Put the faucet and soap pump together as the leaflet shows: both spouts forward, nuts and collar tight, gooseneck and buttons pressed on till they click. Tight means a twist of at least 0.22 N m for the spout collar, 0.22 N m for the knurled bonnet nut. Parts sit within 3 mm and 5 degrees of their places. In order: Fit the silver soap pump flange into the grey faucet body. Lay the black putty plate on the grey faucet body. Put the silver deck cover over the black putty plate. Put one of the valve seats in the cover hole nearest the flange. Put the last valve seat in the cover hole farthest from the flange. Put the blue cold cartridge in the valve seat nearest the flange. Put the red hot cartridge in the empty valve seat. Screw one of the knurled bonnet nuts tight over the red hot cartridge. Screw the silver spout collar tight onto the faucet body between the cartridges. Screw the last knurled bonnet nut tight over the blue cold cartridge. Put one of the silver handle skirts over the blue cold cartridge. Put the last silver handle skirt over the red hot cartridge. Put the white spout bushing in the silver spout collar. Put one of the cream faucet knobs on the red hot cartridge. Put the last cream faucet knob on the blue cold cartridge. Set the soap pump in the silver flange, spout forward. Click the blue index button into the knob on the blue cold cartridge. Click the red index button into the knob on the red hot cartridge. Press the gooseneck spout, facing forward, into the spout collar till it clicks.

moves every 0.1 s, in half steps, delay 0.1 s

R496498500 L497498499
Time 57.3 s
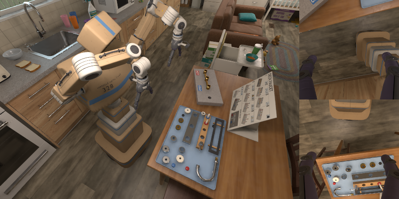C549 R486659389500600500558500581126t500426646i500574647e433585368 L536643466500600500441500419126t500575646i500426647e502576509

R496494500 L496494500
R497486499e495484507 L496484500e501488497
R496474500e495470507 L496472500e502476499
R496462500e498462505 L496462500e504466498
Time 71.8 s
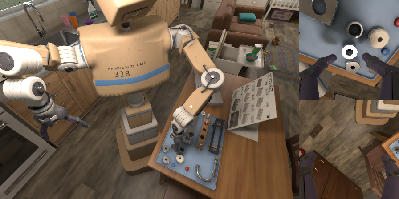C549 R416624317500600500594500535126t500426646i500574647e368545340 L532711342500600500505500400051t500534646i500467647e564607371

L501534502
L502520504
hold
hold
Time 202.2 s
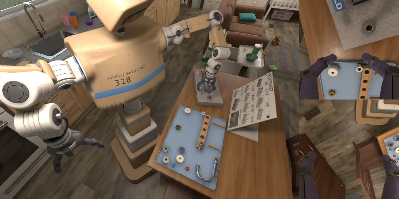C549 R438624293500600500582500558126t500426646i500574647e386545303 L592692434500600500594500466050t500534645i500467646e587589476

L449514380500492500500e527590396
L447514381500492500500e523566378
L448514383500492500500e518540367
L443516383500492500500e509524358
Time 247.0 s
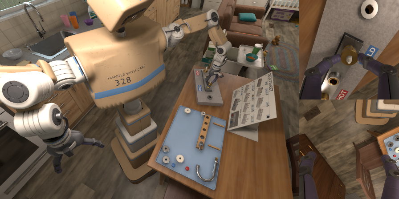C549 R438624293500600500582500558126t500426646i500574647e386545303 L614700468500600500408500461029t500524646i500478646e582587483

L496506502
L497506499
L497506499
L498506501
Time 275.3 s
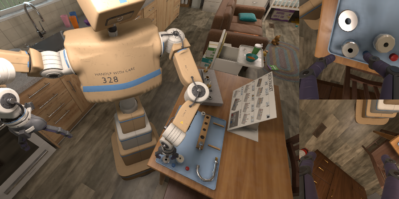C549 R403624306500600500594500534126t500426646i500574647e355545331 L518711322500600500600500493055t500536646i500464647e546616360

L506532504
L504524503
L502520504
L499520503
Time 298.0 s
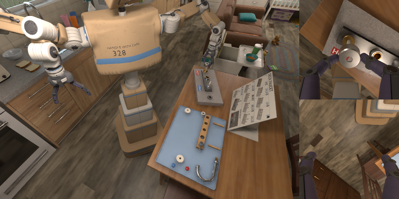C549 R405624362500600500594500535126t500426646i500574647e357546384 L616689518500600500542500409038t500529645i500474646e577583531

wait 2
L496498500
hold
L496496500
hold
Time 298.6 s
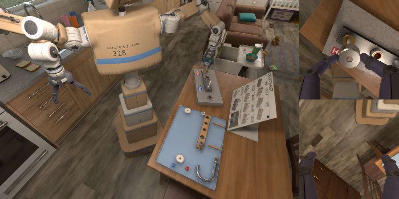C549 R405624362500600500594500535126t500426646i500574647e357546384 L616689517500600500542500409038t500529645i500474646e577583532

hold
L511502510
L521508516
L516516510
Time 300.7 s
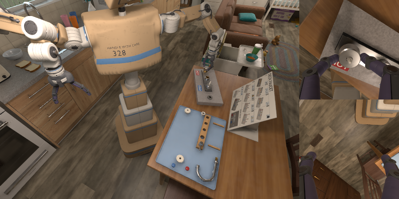C549 R405624362500600500594500535126t500426646i500574647e357546384 L619701519500600500542500409038t500529645i500474646e582589526

L498506501
L496506502
L496506502
L498506501
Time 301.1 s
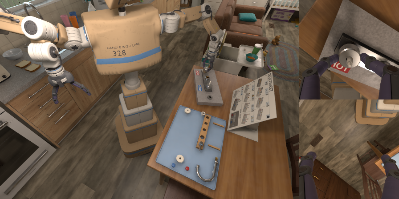C549 R405624362500600500594500535126t500426646i500574647e357546384 L619703519500600500542500409038t500529645i500474646e583590525

L498506501e500512500
L498506501
L496508502
L498506501
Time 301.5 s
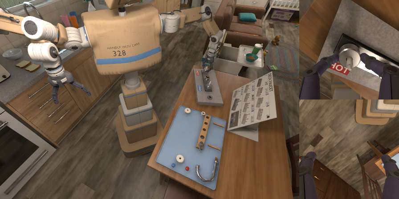C549 R405624362500600500594500535126t500426646i500574647e357546384 L619705519500600500542500409038t500529645i500474646e583592525

L498506501
hold
L498496501
hold
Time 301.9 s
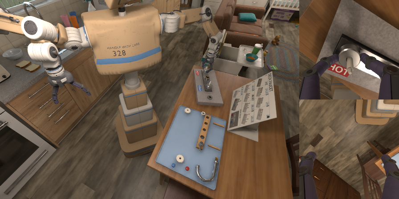C549 R405624361500600500594500535126t500426646i500574647e357546384 L619707519500600500542500409038t500528645i500473646e584593524

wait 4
Lt500483495i500524492
Lt500492498i500511497
Lt500501500i500499500
Lt500503500i500498500
Lt500504500i500496500
Lt500505500i500494500
Lt500505500
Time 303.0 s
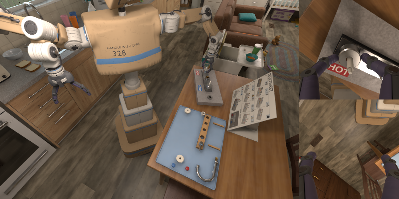C549 R405624362500600500594500535126t500426646i500574647e357546384 L619707519500600500542500409046t500532645i500470646e584593524

Lt500502500
hold
L496470500t500499501
L496434502
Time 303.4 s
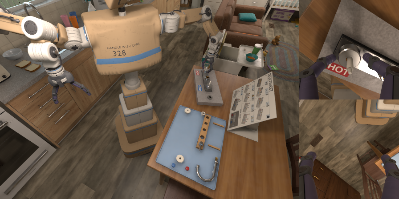C549 R405624362500600500594500535126t500426646i500574647e357546384 L619706519500600500542500409053t500535645i500466646e584593524

L497438504
L496470502
L498492501
hold
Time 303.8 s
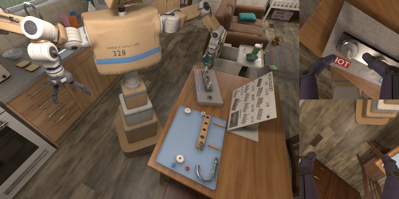C549 R405624362500600500594500535126t500426646i500574647e357546384 L619697519500600500542500409052t500535646i500466646e581587528

hold
Lt500504501i500497501
Lt500515503i500486503
Lt500526503i500472503
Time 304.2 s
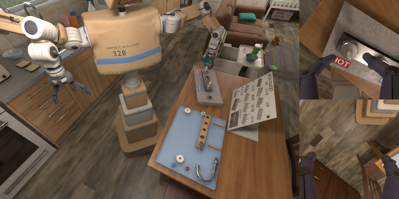C549 R405624362500600500594500535126t500426646i500574647e357546384 L619697519500600500542500409056t500537647i500464647e581587527

Lt500533499i500469500
Lt500523497i500474497
Lt500514497i500485497
Lt500507498
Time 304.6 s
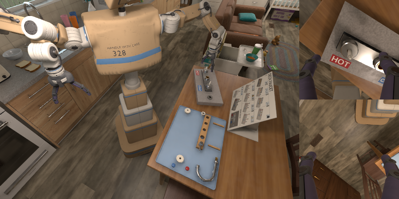C549 R405624362500600500594500535126t500426646i500574647e357546384 L619697520500600500542500409123t500571647i500431648e581587527

hold
Lt500499500i500502500
L494482487t500487500i500512500
L489462468500502500500
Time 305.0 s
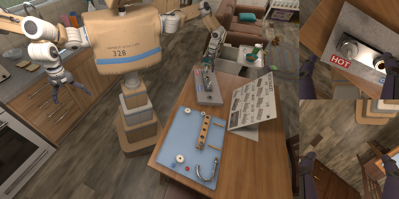C549 R405624362500600500594500535126t500426646i500574647e357546384 L619697519500600500542500409126t500574646i500428647e581587527

L482460440500504500500t500489499i500510499
L475470412500506500500t500493499i500510499e505496496
L471482399498508501500t500494500i500511500e515508481
L472490396498508501500t500494500i500512500e524512471
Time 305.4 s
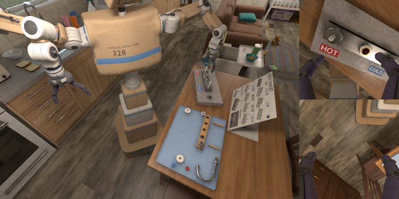C549 R405624361500600500594500535126t500426646i500574647e357545384 L615690504501600500538500408099t500559646i500443646e580584528

L473498393500508500500t500494500i500513498e533516457
L470502392500508500500t500493500i500512494
L472504396498508501500t500492500i500513488
L472506396498508501500t500492500i500513486
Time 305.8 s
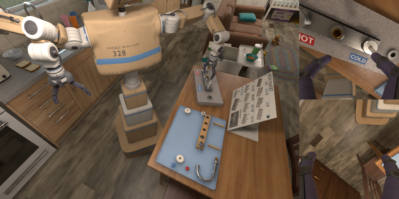C549 R405624361500600500594500535126t500426646i500574647e357546384 L609690481501600500533500406075t500551646i500459643e587587520

L471510394498508501500t500492496i500511490
L470510397500506500500t500492493i500509495
L472512396500506500500t500491490i500502499
L473516398500508500500t500488488i500503500
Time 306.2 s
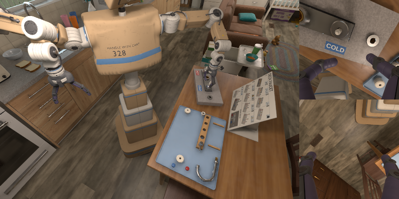C549 R405624361500600500594500535126t500426646i500574647e357546385 L603693457500600500528500404051t500540641i500473631e595591503

L470518397498508501500t500490491i500502500
L470518397498508501500t500492495e507518395
L472520400499508498500t500498501i500502499
L473522398499508498500t500501503i500510496
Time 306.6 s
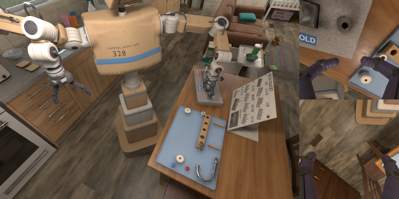C549 R405624361500600500594500535126t500426646i500574647e357546385 L598698434500600500522500402037t500528631i500474631e598596481

L472528400500508500500t500504501i500500499
L474532404499506498500t500497498i500498501
L478534422497506499500t500496497
L485534447
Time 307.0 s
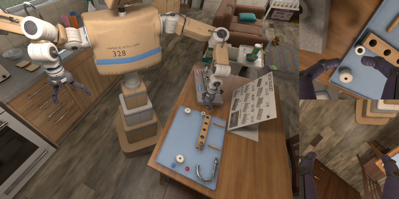C549 R405624361500600500594500535126t500426646i500574647e357546385 L592705412500600500517500401036t500529632i500476630e594602458

L492524470
L496508491499502498500
hold
hold
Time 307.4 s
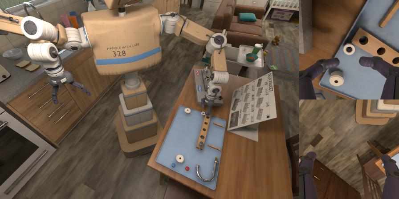C549 R405624361500600500594500535126t500426646i500574647e356546385 L591710406500600500515500401034t500526630i500475631e589606449

hold
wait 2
L502496504
hold
hold
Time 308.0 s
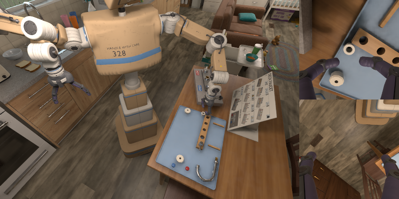C549 R405624361500600500594500535126t500426646i500574647e356546385 L591709406500600500515500401034t500526630i500475631e590606450

L501516502
L503532501
L501532502
L499526503
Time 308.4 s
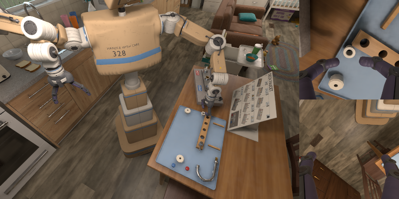C549 R405624361500600500594500535126t500426646i500574647e356546385 L592713406500600500515500401034t500526630i500475631e588608448

L499524503
L498520501
L499512503
hold
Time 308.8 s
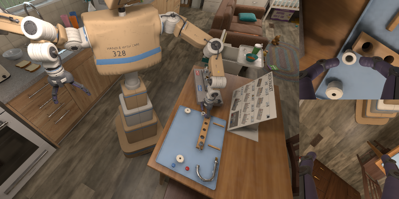C549 R405624361500600500594500535126t500426646i500574647e356546385 L592719407500600500515500401034t500526630i500475631e586612447

hold
Lt500494500i500506500
Lt500488500i500512500
Lt500489500i500512500
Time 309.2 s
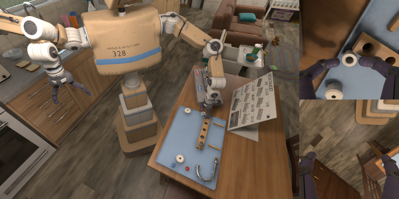C549 R405624361500600500594500535126t500426646i500574647e356546385 L592720406500600500515500401029t500523630i500477631e586612447

Lt500492500i500505500
Lt500503498i500503497
Lt500501497i500506496
hold
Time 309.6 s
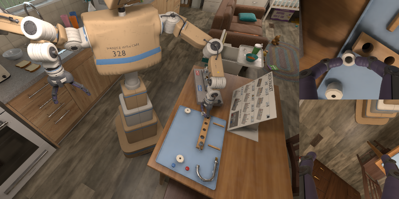C549 R405624361500600500594500535126t500426646i500574647e356546385 L592720406500600500515500401021t500519631i500482631e586612447

Lt500496498i500507498
Lt500495498
Lt500494498i500507498
Lt500494497i500509496
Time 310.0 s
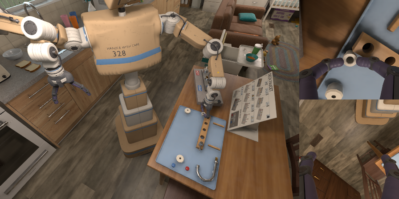C549 R405624361500600500594500535126t500426646i500574647e356546385 L592720406500600500515500401021t500521630i500483631e586612447

L499494503t500493497i500510496
L498474501
L498452505
L507446532
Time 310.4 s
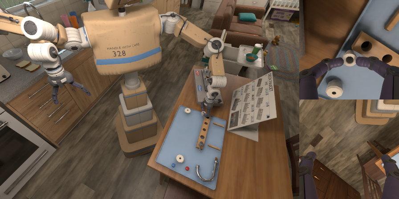C549 R405624361500600500594500535126t500426646i500574647e356546385 L592716406500600500515500401021t500520630i500483631e587611447

L515446559500498500500
L519448580
L521450594501496502500
L523454598
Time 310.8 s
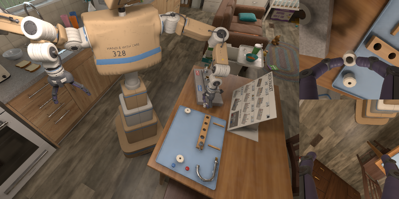C549 R405624362500600500594500535126t500426646i500574647e356546385 L595705420501600499516499401021t500520630i500483631e594603461

L524458600501498502500
L524460600501498502500
L524462600501496502500
L525464603
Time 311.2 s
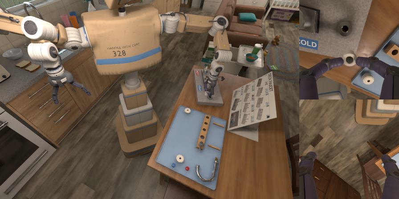C549 R405624362500600500594500535126t500426646i500574647e357546385 L601696442500600499518499402021t500520630i500483631e598596483

L524468600502498499500
L524472600502496499500
L525476601
L525482606500496500500e467486578
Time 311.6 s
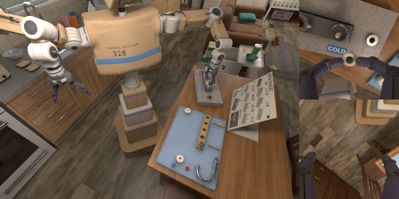C549 R405624362500600500594500535126t500426646i500574647e357546385 L606690464500600500521499402021t500520630i500483631e594590504

L525490606e465490570
L524506604500498500500t500494497i500511494e468494553
L521522594500498500500
L514536566502498499500
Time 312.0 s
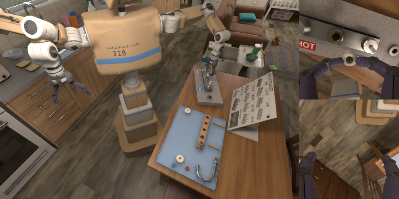C549 R405624362500600500594500535126t500426646i500574647e357546385 L612690487500600499523499403021t500520630i500483631e587587520

L508542534502498499500
L502528513
hold
hold
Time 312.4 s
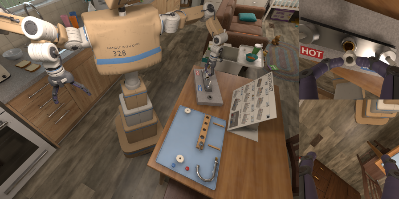C549 R405624361500600500594500535126t500426646i500574647e357546384 L614698493500600500523500403021t500520630i500483631e587588520

hold
hold
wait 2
L497498499
hold
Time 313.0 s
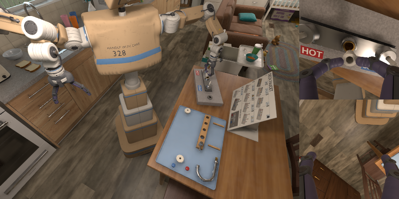C549 R405624362500600500594500535126t500426646i500574647e357546384 L614698493500600500524500403021t500520630i500483631e587588520

hold
hold
L509502505502500499500
L517506507506500499500
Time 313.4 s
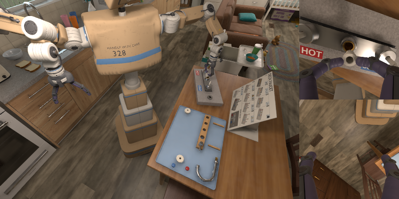C549 R405624362500600500594500535126t500426646i500574647e357546384 L614698493500600500524500403021t500520630i500483631e587588520

L511506504
L503506501
hold
hold
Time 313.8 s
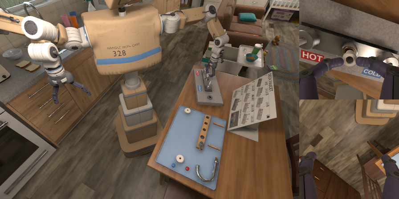C549 R405624361500600500594500535126t500426646i500574647e357546384 L617700494500600503524503403021t500520630i500483631e589589516

hold
hold
L498498501
L496500502
L496502502
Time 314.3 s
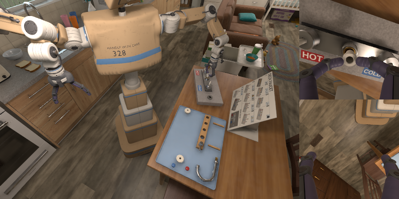C549 R405624362500600500594500535126t500426646i500574647e357546384 L617700494500600503524503403021t500520630i500483631e589589516

L498504501
L498506501
L498508501
L498508501
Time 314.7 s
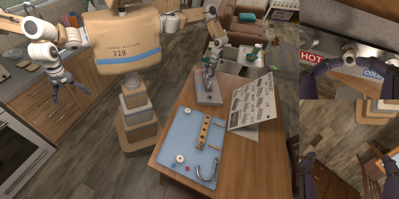C549 R405624362500600500594500535126t500426646i500574647e357546384 L617702494500600503524503403021t500520630i500483631e589589515

L498508501
L498508501
L496506502
L496506502
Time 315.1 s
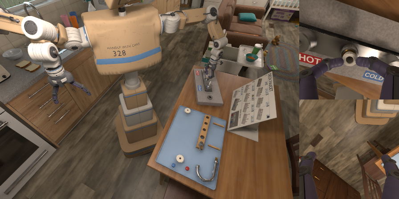C549 R405624362500600500594500535126t500426646i500574647e357546384 L617704494500600503524503403021t500520630i500483631e590590513

L498508501
L498506501
L498502501t500495498
L498496501
